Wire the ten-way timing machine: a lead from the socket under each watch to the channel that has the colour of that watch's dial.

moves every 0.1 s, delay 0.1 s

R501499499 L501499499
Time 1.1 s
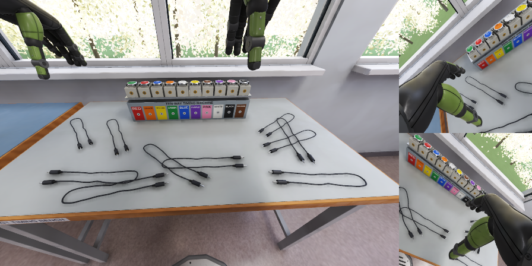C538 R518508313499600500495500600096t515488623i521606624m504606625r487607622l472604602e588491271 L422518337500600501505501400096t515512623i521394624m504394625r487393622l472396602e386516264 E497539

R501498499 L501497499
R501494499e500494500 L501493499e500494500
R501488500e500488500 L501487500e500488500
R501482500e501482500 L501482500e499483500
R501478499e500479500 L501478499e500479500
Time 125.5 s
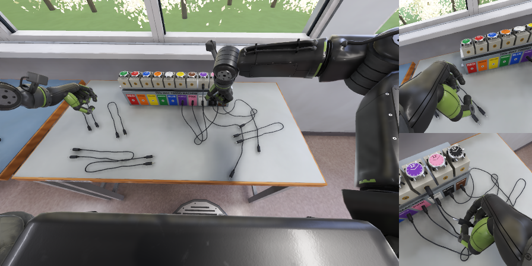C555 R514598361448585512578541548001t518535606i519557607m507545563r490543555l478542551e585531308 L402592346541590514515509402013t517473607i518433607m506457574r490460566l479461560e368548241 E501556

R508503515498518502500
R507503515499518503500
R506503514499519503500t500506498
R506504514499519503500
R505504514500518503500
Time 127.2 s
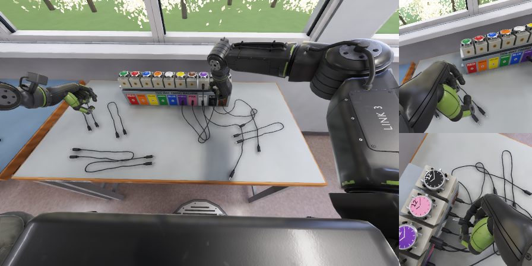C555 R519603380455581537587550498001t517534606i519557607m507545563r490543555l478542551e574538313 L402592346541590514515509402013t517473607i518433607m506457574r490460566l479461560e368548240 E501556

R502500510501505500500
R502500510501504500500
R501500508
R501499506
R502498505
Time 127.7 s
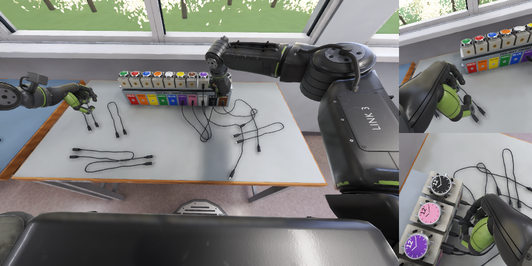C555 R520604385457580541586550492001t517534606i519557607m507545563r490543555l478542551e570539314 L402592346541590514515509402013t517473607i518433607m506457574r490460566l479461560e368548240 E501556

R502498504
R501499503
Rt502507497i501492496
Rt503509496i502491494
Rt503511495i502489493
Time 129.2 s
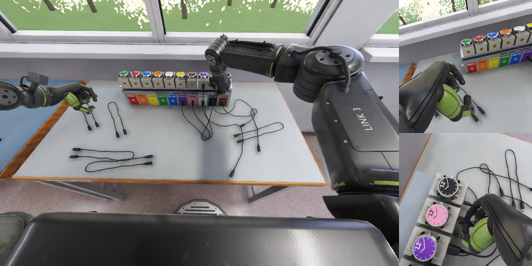C555 R519604389457581541586550492000t517536606i519557607m507545563r490543556l478542551e567541315 L402592347541590514515509402013t517473607i518433607m506457574r490460566l479461560e368548241 E501556

R502498506500502500500
R502498506499503500500
R502498506499503500500
R502499507499504500500
R502499507499504501500
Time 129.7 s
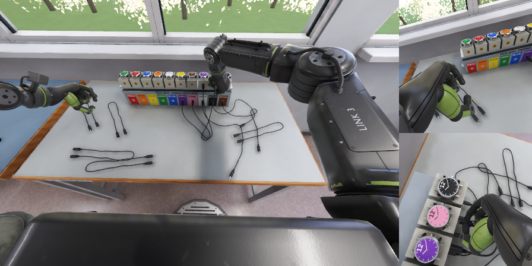C555 R519604390459581541586549488000t516536605i518557607m507545563r490543556l478542551e564542316 L402591347541590515515509402013t517473607i518433607m506457574r490460566l479461560e368548242 E501556

R502498507499503501500
R503498507
R503498508
hold
hold
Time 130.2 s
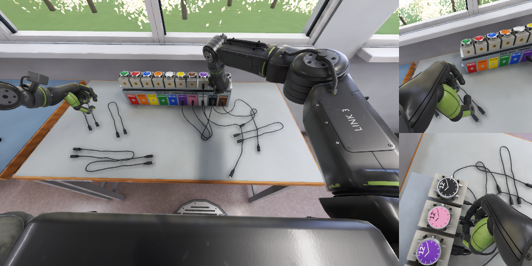C555 R519604391460582541585550484000t516536605i518557607m507545563r490543556l478542551e562543316 L402591347541590515515509402013t517473607i518433607m506457574r490460566l479461560e368548242 E501556

R503498507
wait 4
R503498507500501500500
R503498508499502500500
R502498508499504500500
R502499508498504500500
R502499508498504500500
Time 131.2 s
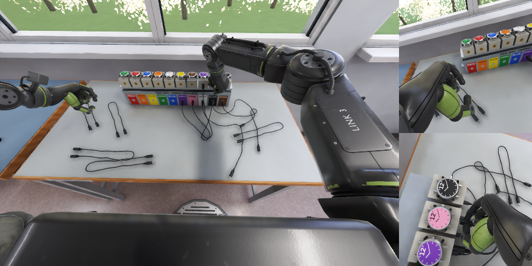C555 R519604391462583541585549481000t515537605i518557607m507545563r490543556l478542551e560543316 L402591347541590515515509402013t517473607i518433607m506457574r490460566l479461560e368548242 E501556

R502499508498504500500
R501499508499504500500t507524483i506476482
hold
hold
R502499506
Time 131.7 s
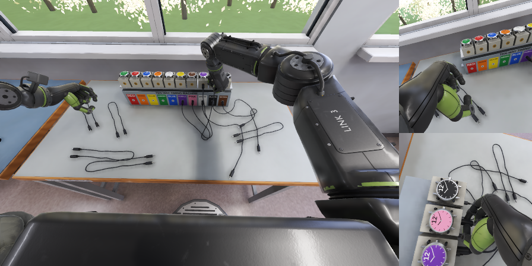C555 R519604391464584541584548474000t514537605i518557607m507545563r490543556l478542551e556544316 L402591347541590515515509402013t517473607i518433607m506457574r490460566l479461560e368548242 E501556

R502499507
hold
hold
hold
R501499507
R501499508
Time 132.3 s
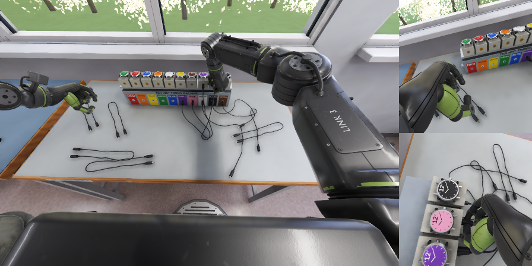C555 R519604392464584541584548474000t514537605i518558607m507545563r490543556l478542551e556544316 L402591347541590515515509402013t517473607i518433607m506457574r490460566l479461560e368548242 E501556

hold
R502499508
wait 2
R502500503t504513493i503486492 L500500502500502500500t499511501i498488501
R503500498t501500500i500499500 L499500501499505500500t497516508i498483509
R502500498t500498500i500502500 L497501500499508500500t497515508
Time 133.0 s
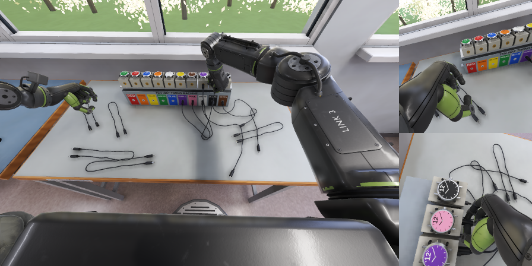C555 R519604392464584541584548474000t513537605i518558607m507545563r490543556l478542551e556544317 L402591347541590515515509402013t517473607i518433607m506457574r490460566l479461560e368548242 E501556

R501499498499499500500t500496501i500504500 L496501498499512500500i499492506
R502497496500498500500t501492501i499508500m500499503r500499502l500499501 L495503496499515500500t500505503
R504493492502496500500t503491501i499508500m500499506r500497503l501498505 L495504496498517500500
R507488487504492500500t503495500i499505500m499500507r500499505l500499504 L495506497498518501500
R510483483505488500500t503498500m499500506r500499503l501498504 L495507497499519501500
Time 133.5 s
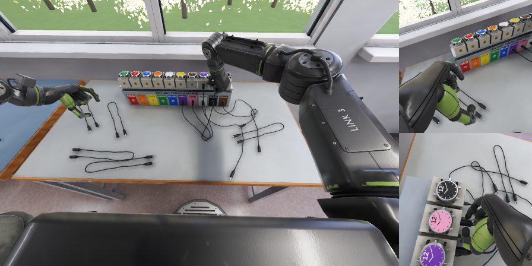C555 R520603389463584541584548477011t514529606i518565608m507544565r490542557l478541552e561542315 L399594345543590502492506401040t515491616i515416616m506457574r490460566l479461560e368550244 E501556

R513479481504485498500m500500506r500501505l500499504 L496509497499519501500
R515475480504483497500r500499505l501499504 L497512498499518500500
R519474483503482495500m500500503r500499505l500500504e530480488 L497515498499518500500
R524474485502482494500l501500502e528480487 L497517498499518501500
R529476484501482493500 L498519498499518502500
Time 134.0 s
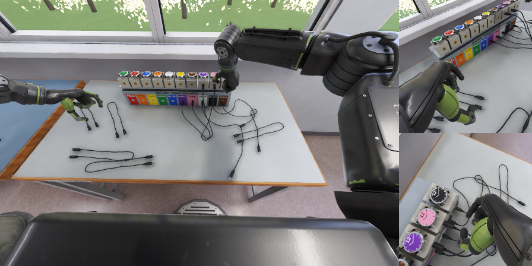C555 R526592380456582536589545505013t517527606i517567608m507543574r490540565l479539559e580533310 L396600344541590485459504409040t515491616i515416616m506457574r490460566l479461560e370555254 E501556

R533479481502482493500 L498521499498518502500
R538482479502482493500 L499523499498518502500
R541485477503482493500 L500524499499518501500
R544487476503482493500e543497468 L501527499499518501500
R546490475504482494500e544499462 L501529499499517502500
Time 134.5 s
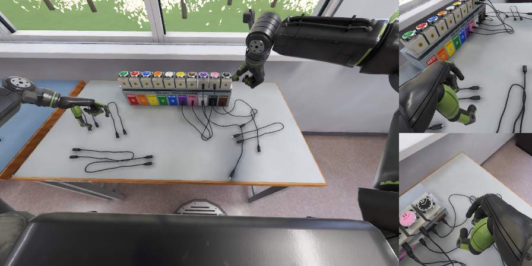C555 R544582370457587525587532537013t517527606i517567608m506543574r490540566l479539560e600527298 L394613343531590471431500428040t515491616i515416616m506457574r490460566l479461560e375562268 E501556

R548493474504482494500 L501529499499514502500
R548495474505482494500 L501527499500510501500
R549498474505481495500 L501521498500506501500
R549501475505481495500 L501513499500503501500
R548503476506482495500 L501506499
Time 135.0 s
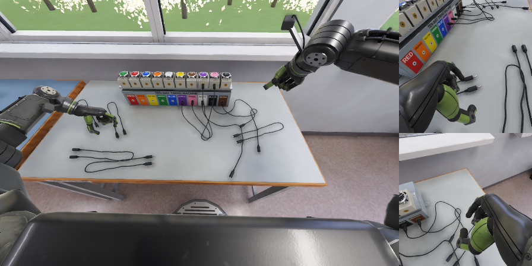C555 R567579358460590520575519564013t517527606i517567608m506543574r490540566l479539560e623531274 L394627343523590464417499444040t515491616i515416616m506457574r490460566l479461560e382569280 E501556

R546505478506482496500
R544509480506482497500
R542511483507482497500
R538513487508482497500
R533515490507482497500
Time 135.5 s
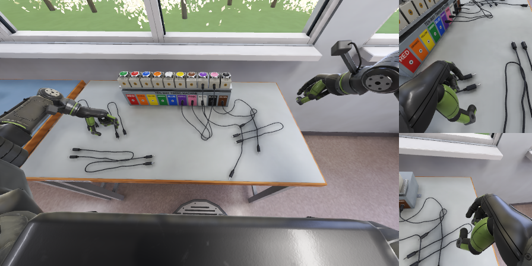C555 R593583346461591516547505588013t517527606i517567608m506543574r490540566l479539560e635546247 L394629343521591463416498446040t515491616i515416616m506457574r490460566l479461560e382570281 E501556

R527515493506483498500
R522513496506486498500
R515510498505490499500
R508507499503494499500
R503502499502497499500
